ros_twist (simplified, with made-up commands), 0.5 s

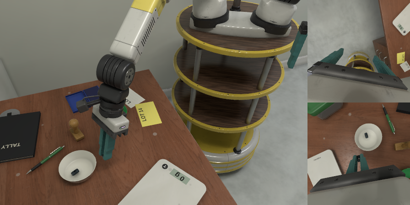R 804 -389 75, 25 -14 -96, -60 -80 -4, 12. L 603 144 324, 0 0 -100, 0 -100 0, 110. Camera 1230 -159 686, -73 -15 -66, -20 98 0

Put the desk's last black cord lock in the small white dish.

right_twist: {linear: {x: 0.020, y: -0.137, z: -0.026}, angular: {x: -0.02, y: -0.04, z: 0.22}}
right_gripper: {position: 0.000}
left_twist: {linear: {x: 0.000, y: -0.002, z: 0.000}, angular: {x: 0.00, y: 0.00, z: 0.00}}
left_gripper: {position: 0.110}
